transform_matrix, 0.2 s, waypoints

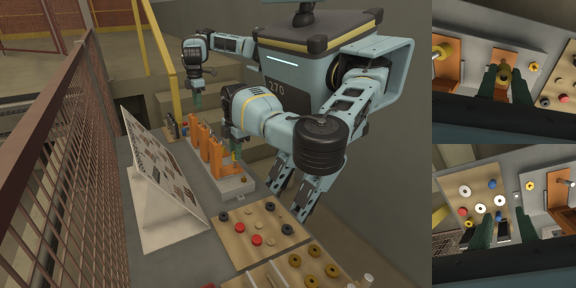R 366 -267 161, 0 0 -100, -1 100 0, 37. L 356 89 101, 0 1 -100, 0 100 1, 24. Base. Camera 660 674 546, -32 -79 -52, -92 39 -4
right matrix: -1.000 -0.006 -0.003 0.366 -0.006 1.000 0.002 -0.267 0.003 0.002 -1.000 0.161; gripper: 0.037
left matrix: -1.000 -0.004 -0.005 0.356 -0.004 1.000 0.008 0.089 0.004 0.008 -1.000 0.101; gripper: 0.024
base: 0.000 0.000 0.000

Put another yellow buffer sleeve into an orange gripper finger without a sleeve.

right matrix: -1.000 -0.006 -0.003 0.366 -0.006 1.000 0.001 -0.267 0.003 0.001 -1.000 0.161
left matrix: -1.000 -0.003 -0.004 0.356 -0.003 1.000 0.008 0.089 0.004 0.008 -1.000 0.079; gripper: 0.000
